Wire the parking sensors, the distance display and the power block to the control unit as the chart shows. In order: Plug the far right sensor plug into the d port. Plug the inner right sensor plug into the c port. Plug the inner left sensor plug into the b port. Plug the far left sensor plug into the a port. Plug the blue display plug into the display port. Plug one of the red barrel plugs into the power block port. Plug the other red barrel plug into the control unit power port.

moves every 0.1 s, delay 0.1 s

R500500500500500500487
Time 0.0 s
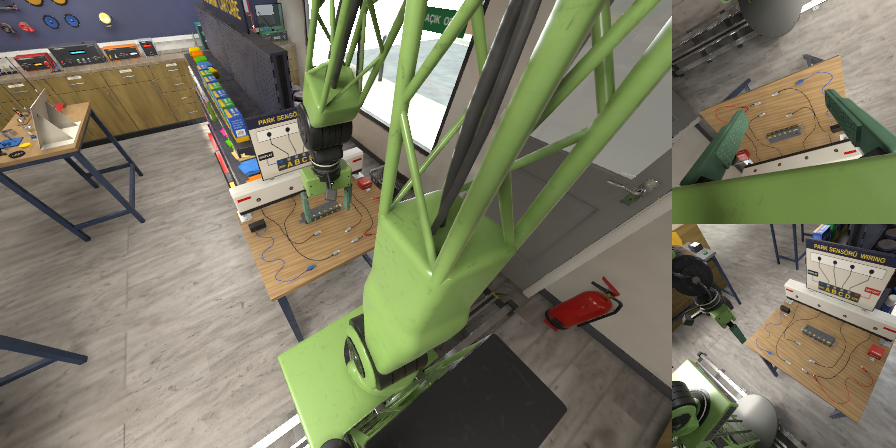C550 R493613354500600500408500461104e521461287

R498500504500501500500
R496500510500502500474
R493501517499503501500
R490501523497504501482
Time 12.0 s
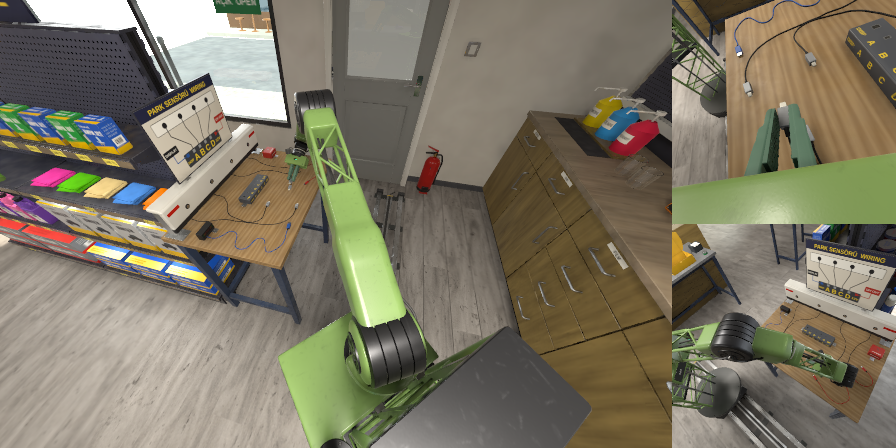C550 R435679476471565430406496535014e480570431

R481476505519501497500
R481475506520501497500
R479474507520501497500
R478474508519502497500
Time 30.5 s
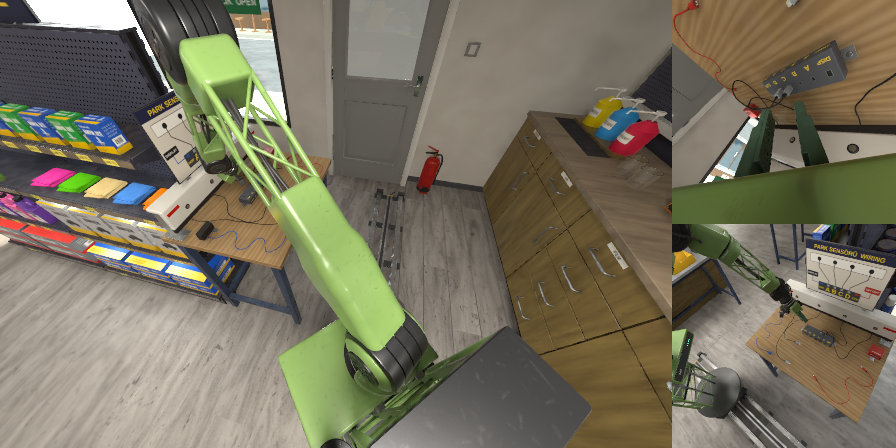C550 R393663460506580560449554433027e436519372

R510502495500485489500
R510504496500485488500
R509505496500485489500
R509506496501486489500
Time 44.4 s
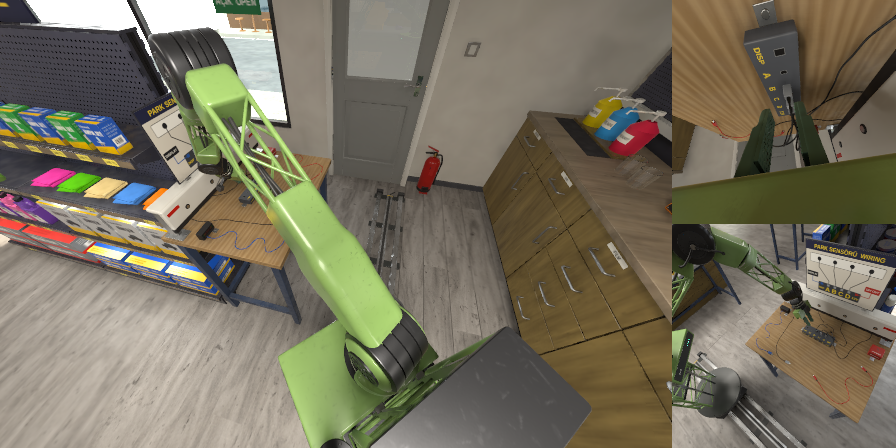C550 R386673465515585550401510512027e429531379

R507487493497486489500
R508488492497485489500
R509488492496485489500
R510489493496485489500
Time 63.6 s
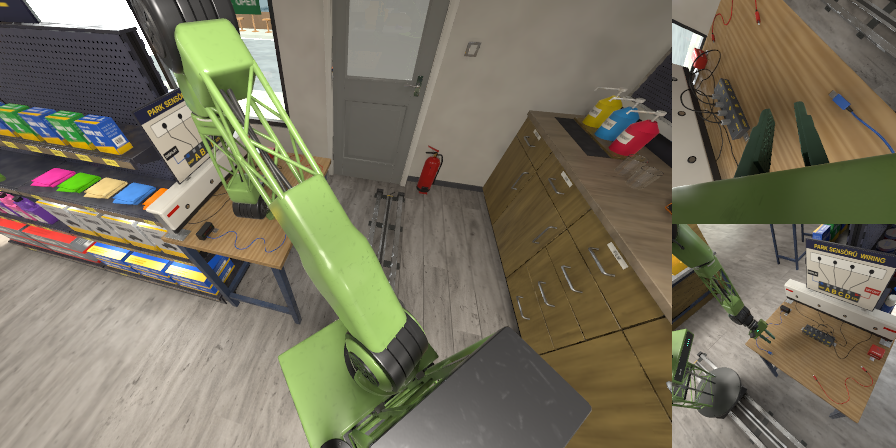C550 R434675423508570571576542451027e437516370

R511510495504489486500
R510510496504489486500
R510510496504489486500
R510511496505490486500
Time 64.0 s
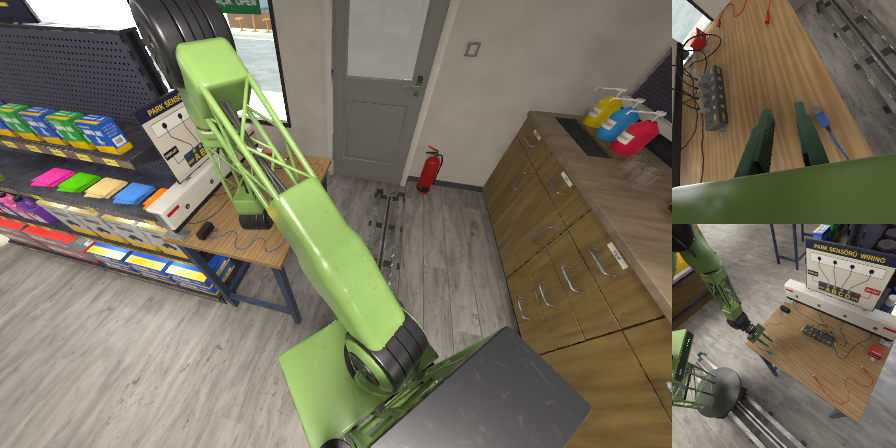C550 R439679421509564577591527468027e431524374

R509512497505490486500
R508513497505490486500
R507513498504492488500
R505514498503495490500
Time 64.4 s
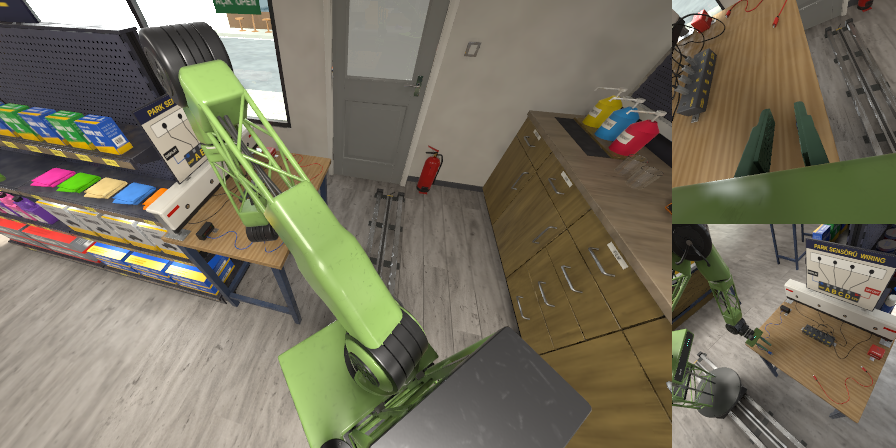C550 R443685419509556582598508484027e425536379

R504513498502497494500
R502513499501498497500
R501510500
R500506500
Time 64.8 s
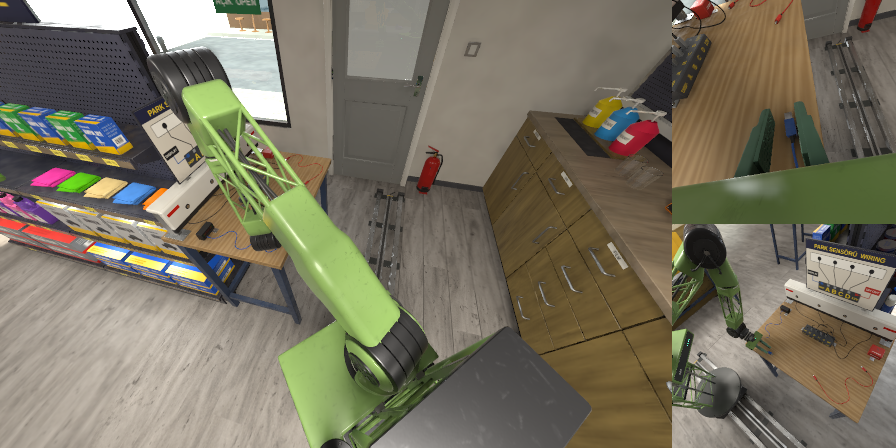C550 R444691419510553584599500488027e421544383

hold
hold
hold
R500507499501501500500
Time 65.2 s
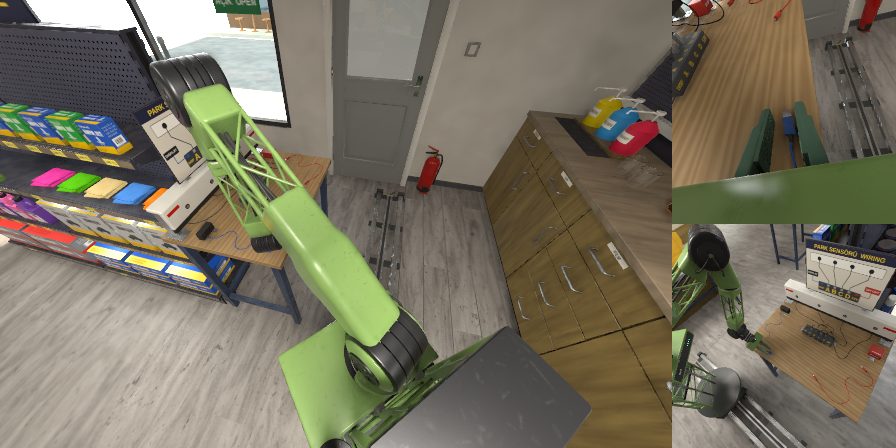C550 R444691419510553584599500488027e421545383

R500515498
R499517499
R501512500
R500507500
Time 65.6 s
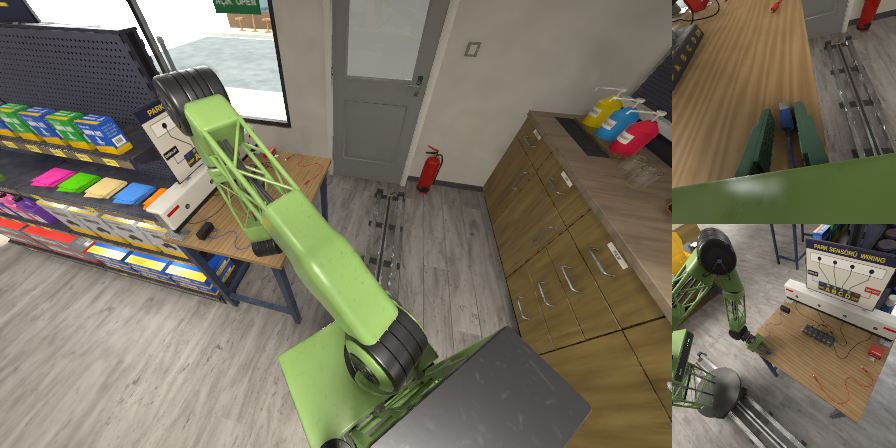C550 R444698418511552584599500487027e417552385

R500504500
R500502500
hold
R500500500500500500473
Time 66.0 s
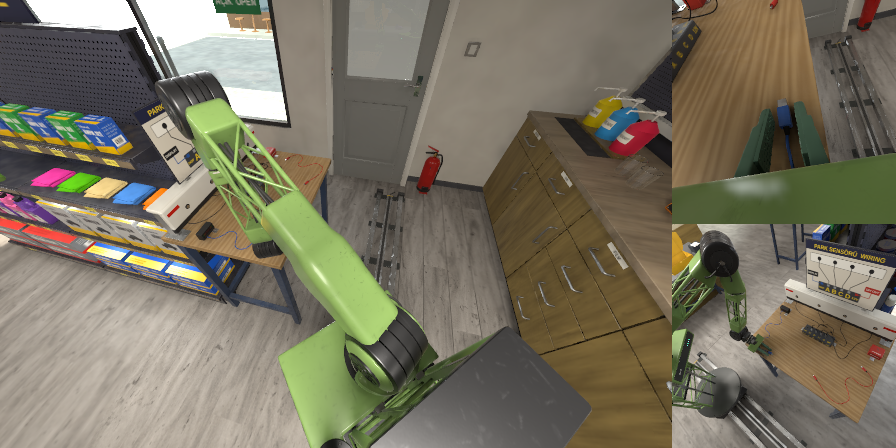C550 R444699418511552584599500487027e416554386

hold
hold
hold
hold
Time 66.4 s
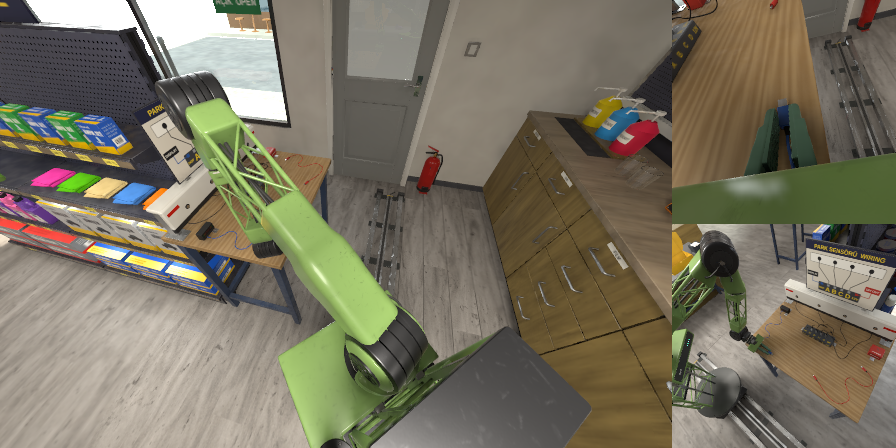C550 R444699418511552584599500487014e416553386

hold
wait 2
R499491500499501501500
R498482501499502504500
R496477501498504508500
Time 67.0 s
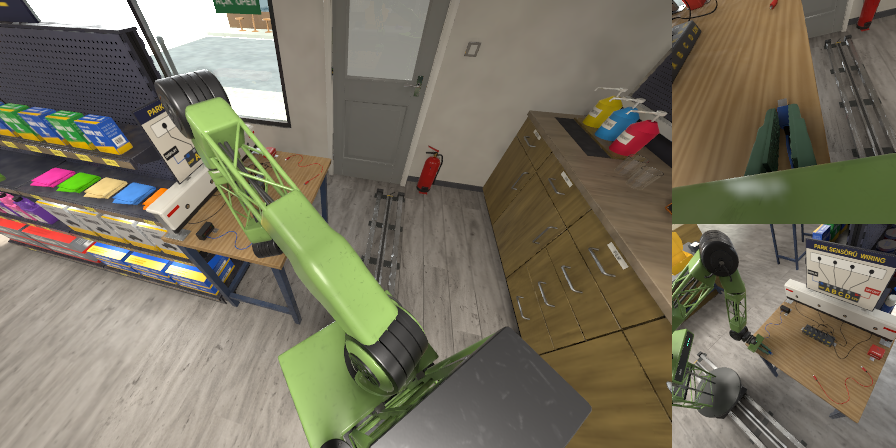C550 R443694418510553584599503486014e419548384

R493477502497507511500
R491476503497508514500
R489475504496509515500
R487476505496510516500
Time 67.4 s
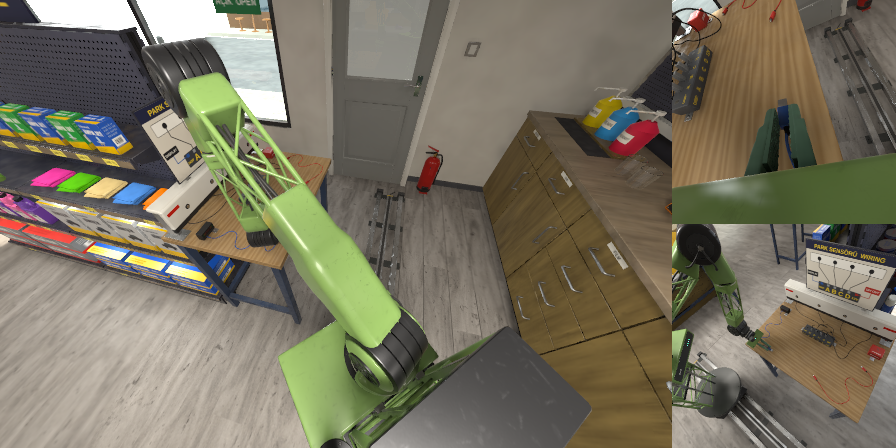C550 R440685419509558581595519476014e427531377

R486476505496510516500
R485477506496510515500
R484478507496511515500
R483479507496511515500
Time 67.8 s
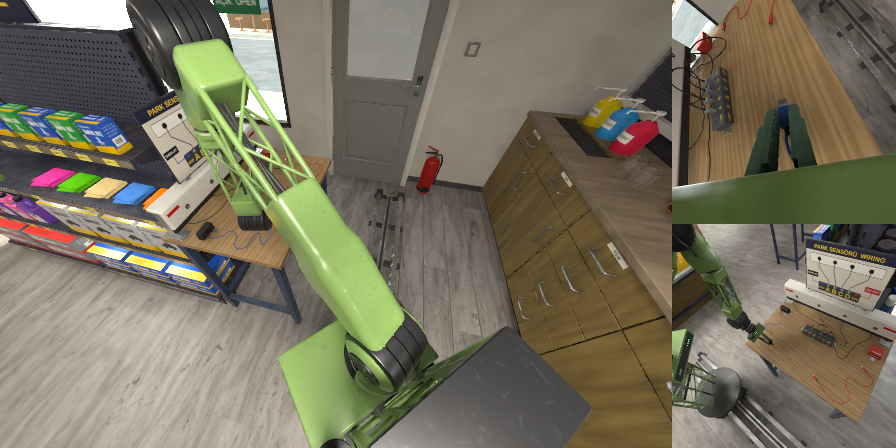C550 R433674422507565575581541457014e435517368

R482479507496511514500
R482479507496511514500
R481481508496512514500
R480481509497512514500
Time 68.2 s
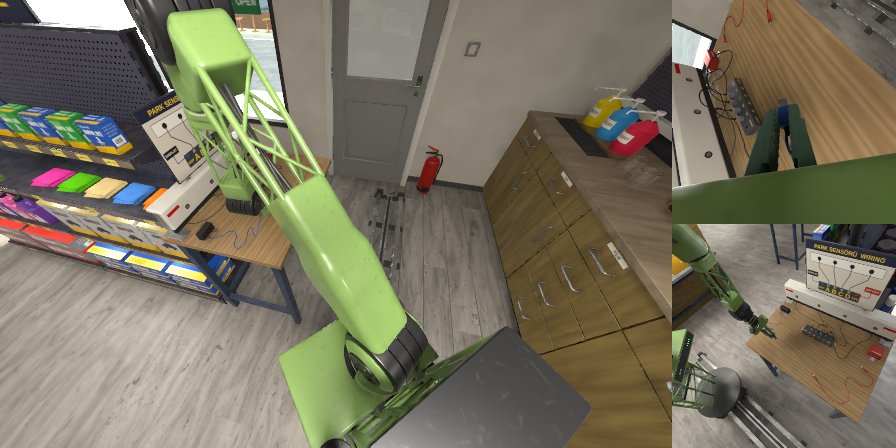C550 R426666425505570571564552444014e441507362

R479481509497512513500
R480482509497513513500
R479483509497513513500
R478484510497513513500
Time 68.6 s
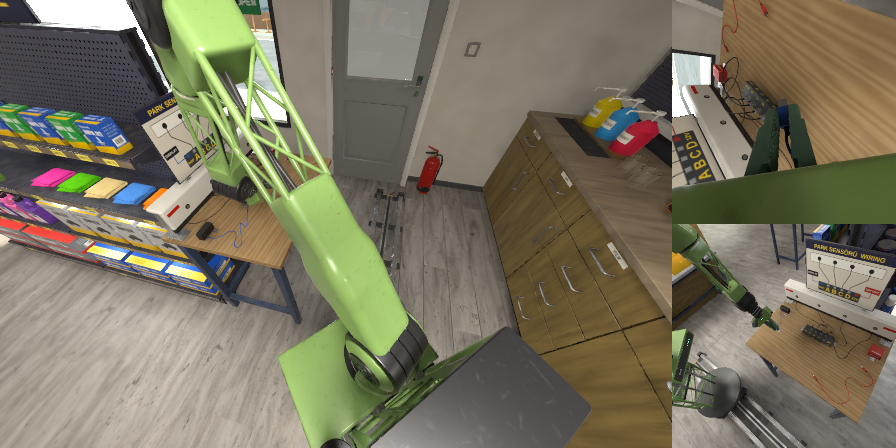C550 R417658429504574567539560430014e445502357

R478484510497514513500
R477485511497514512500
R477485511497514512500
R476487511497514512500
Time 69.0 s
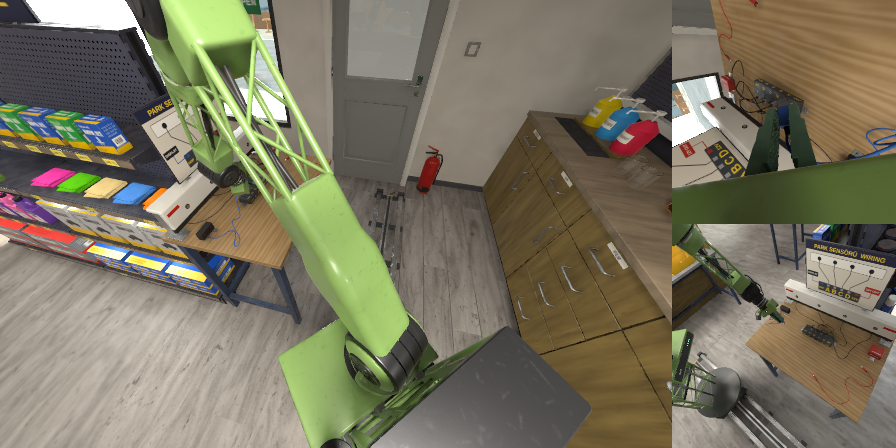C550 R407651434503578562511562422014e446500354

R476488511497514512500
R475488512498514511500
R475489513498515511500
R475491513498515511500
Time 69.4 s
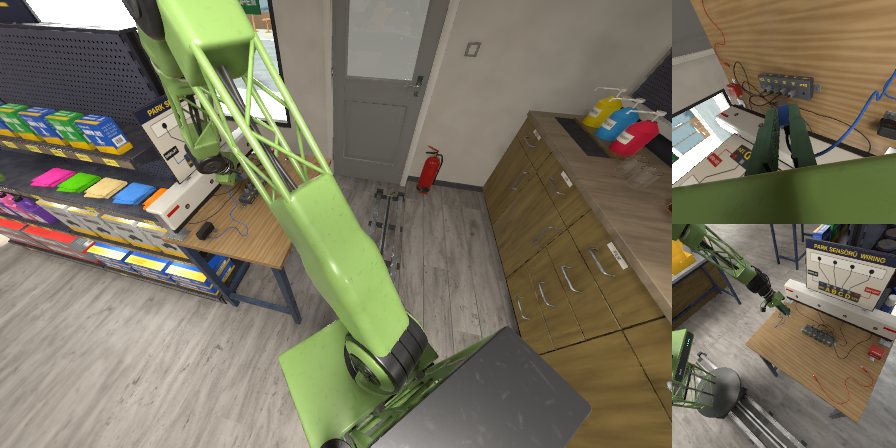C550 R395645440503582558479557421014e444501355

R475492513498515511500
R474494513498515510500
R474496514499515510500
R474498515499516510500
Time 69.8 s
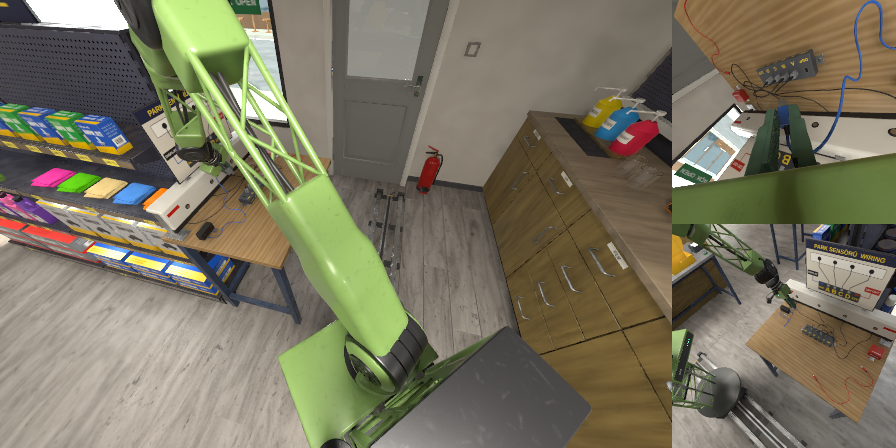C550 R385642445503584555455550426014e440505357

R475499516499516510500
R475504517499516509500
R477507516499516509500
R479512516500516509500
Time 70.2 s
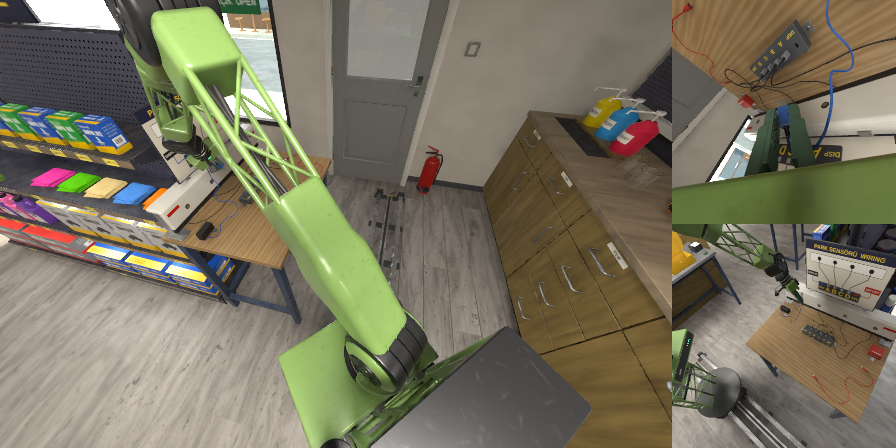C550 R373643452505585552431541440014e433513361

R482516516500516509500
R488522515500516509500
R494526512500517509500
R500527509501517509500
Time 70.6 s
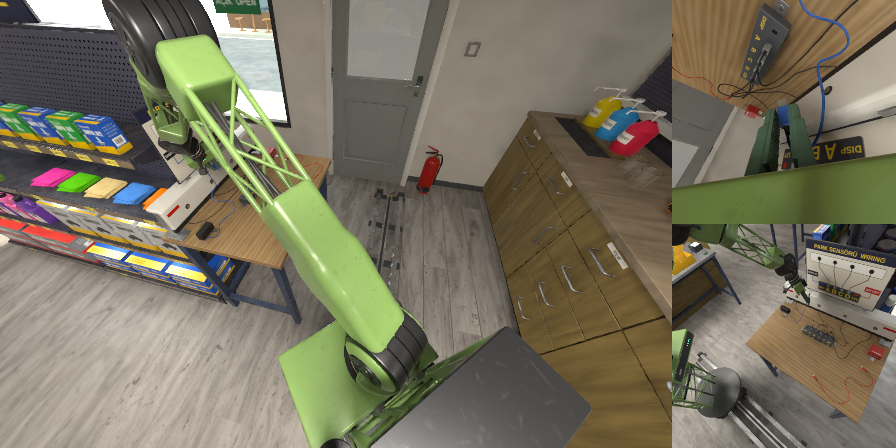C550 R367651459506586551413530460014e427523368

R506529507501516508500
R511527505501516508500
R513527502501517508500
R515526500501517508500
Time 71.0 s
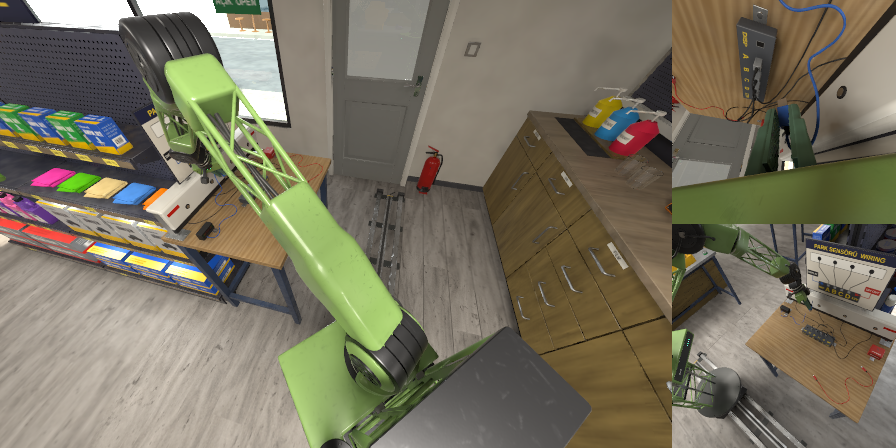C550 R370664462508586550403518484014e425529373

R517525499502517508500
R518525498502517507500
R518524498502516507500
R516523498502514506500
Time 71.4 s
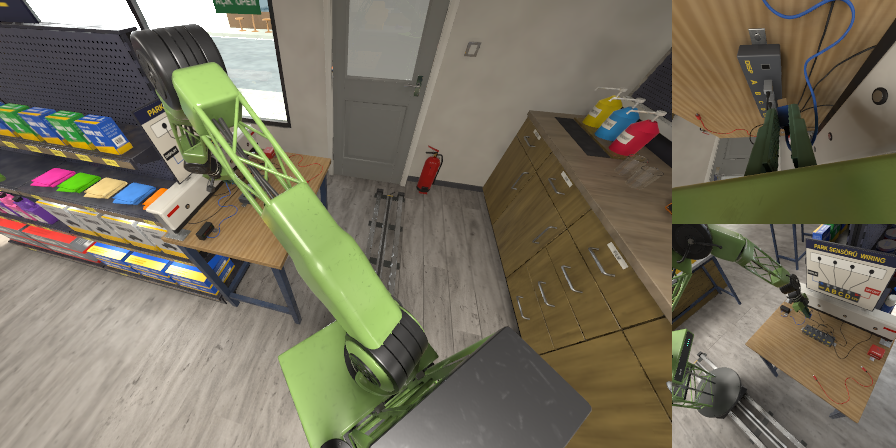C550 R379676461511586550401505514014e425534377

R513521498502511505500
R507519498501507503500
R504515499500503501500
R501509500500501500500
